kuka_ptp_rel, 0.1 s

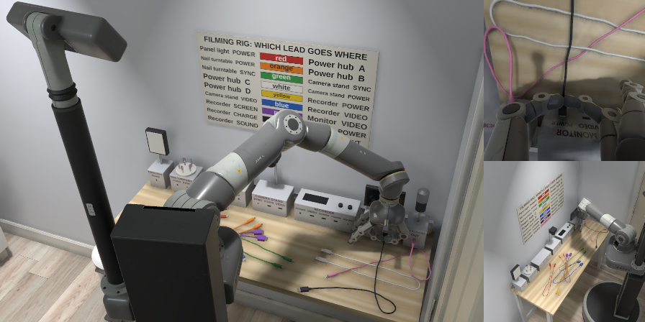R joints 26 79 -46 69 -103 -64 36, 484 -518 44, 0 -1 -100, 17 99 -1, 0, tips 0 -13 159, 30 105 171, 0 8 161, -30 104 171. Torso joints 857. Base. Camera -809 -319 1312, 79 17 -59, 16 -98 -6

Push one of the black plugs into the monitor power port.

PTP_REL {A1 0.01, A2 0.07, A3 -0.01, A4 -0.32, A5 -0.05, A6 -0.16, A7 0.32}
GRIP(0.5)
SET_index({index_x 0.0, index_y -1.4, index_z 0.1})
SET_middle({middle_x 0.0, middle_y -1.0, middle_z 0.0})
SET_ring({ring_x 0.0, ring_y -1.8, ring_z 1.4})
